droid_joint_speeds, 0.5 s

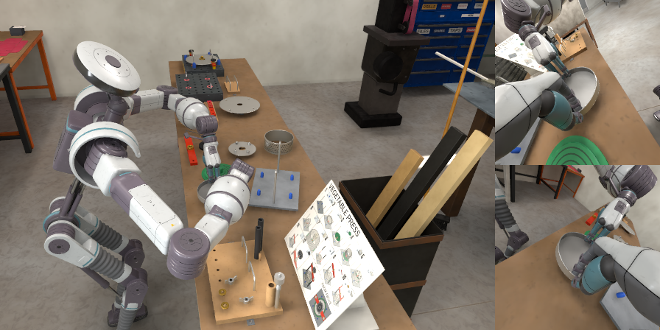R joints 88 66 -68 126 102 -63 -43, 513 -168 41, 0 0 -100, -9 100 0, 0, tips 23 50 153, 32 66 154, 6 67 155. L joints 95 50 -78 131 80 -58 -8, 497 16 41, 0 0 -100, -9 100 0, 0, tips 21 -49 152, 29 -66 154, 6 -68 154. Torso joints 433. Base. Camera 163 -1484 1107, 27 80 -54, 95 -31 3

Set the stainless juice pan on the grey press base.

[0.22, -0.47, 0.02, -0.56, 0.17, -0.36, -0.32, 1.00, 0.003, 0.002, 0.002, 0.000, 0.000, 0.000, 0.000, 0.000, 0.000, 0.10, 0.06, 0.09, -0.21, 0.11, -0.04, 0.03, 1.00, 0.000, 0.000, 0.000, 0.000, 0.000, 0.000, 0.000, 0.000, 0.000, 0.000, 0.000, 0.000, 0.000]
